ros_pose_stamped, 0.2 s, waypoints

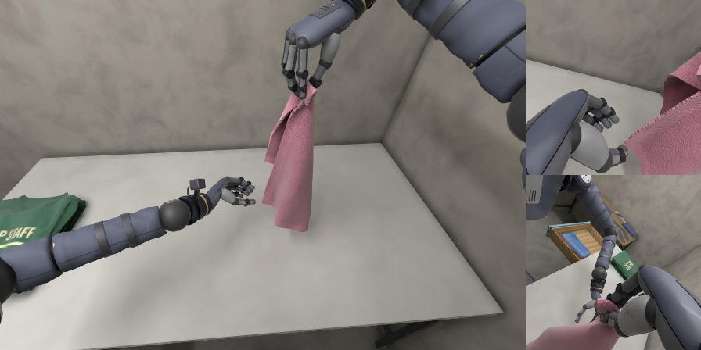R 535 -74 1313, -6 12 -99, -40 91 13, 1, tips 18 35 125, 22 51 126, 5 50 127, -13 47 122, -28 49 109. L 562 36 985, 10 -89 -44, -99 -11 0, 34, tips 15 -22 124, 21 -71 125, 4 -72 125, -12 -72 122, -28 -74 110. Base. Head 0 45. Camera 132 0 1496, 71 0 -71, 0 -100 0
right_pose: {position: {x: 0.5351, y: -0.0742, z: 1.3126}, orientation: {x: 0.206, y: -0.976, z: -0.064, w: 0.017}}
right_gripper: {position: 0.0007}
right_thumb: {thumb_x: 0.0182, thumb_y: 0.0347, thumb_z: 0.1252}
right_index: {index_x: 0.0225, index_y: 0.0505, index_z: 0.1257}
right_middle: {middle_x: 0.0053, middle_y: 0.0503, middle_z: 0.1266}
right_ring: {ring_x: -0.0130, ring_y: 0.0467, ring_z: 0.1219}
right_little: {little_x: -0.0281, little_y: 0.0490, little_z: 0.1093}
left_pose: {position: {x: 0.5616, y: 0.0358, z: 0.9852}, orientation: {x: 0.630, y: -0.567, z: 0.395, w: 0.355}}
left_gripper: {position: 0.0344}
left_thumb: {thumb_x: 0.0150, thumb_y: -0.0220, thumb_z: 0.1241}
left_index: {index_x: 0.0206, index_y: -0.0712, index_z: 0.1250}
left_middle: {middle_x: 0.0042, middle_y: -0.0717, middle_z: 0.1250}
left_ring: {ring_x: -0.0122, ring_y: -0.0717, ring_z: 0.1219}
left_little: {little_x: -0.0277, little_y: -0.0738, little_z: 0.1095}
base: {forward: 0.0000, left: 0.0000, turn_left: 0.000}
head: {pan: -0.001, tilt: 0.785}

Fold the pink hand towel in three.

right_pose: {position: {x: 0.5351, y: -0.0743, z: 1.3128}, orientation: {x: 0.207, y: -0.976, z: -0.064, w: 0.017}}
right_gripper: {position: 0.0000}
right_thumb: {thumb_x: 0.0191, thumb_y: 0.0698, thumb_z: 0.1088}
right_index: {index_x: 0.0191, index_y: 0.0328, index_z: 0.1174}
right_middle: {middle_x: 0.0047, middle_y: 0.0398, middle_z: 0.1207}
right_ring: {ring_x: -0.0130, ring_y: 0.0466, ring_z: 0.1218}
right_little: {little_x: -0.0280, little_y: 0.0489, little_z: 0.1093}
left_pose: {position: {x: 0.5621, y: 0.0295, z: 0.9819}, orientation: {x: 0.630, y: -0.567, z: 0.395, w: 0.355}}
left_thumb: {thumb_x: 0.0152, thumb_y: -0.0220, thumb_z: 0.1240}
left_index: {index_x: 0.0207, index_y: -0.0711, index_z: 0.1250}
left_middle: {middle_x: 0.0043, middle_y: -0.0724, middle_z: 0.1251}
left_ring: {ring_x: -0.0122, ring_y: -0.0716, ring_z: 0.1219}
left_little: {little_x: -0.0276, little_y: -0.0734, little_z: 0.1095}
base: {forward: -0.0002, left: 0.0000, turn_left: 0.000}
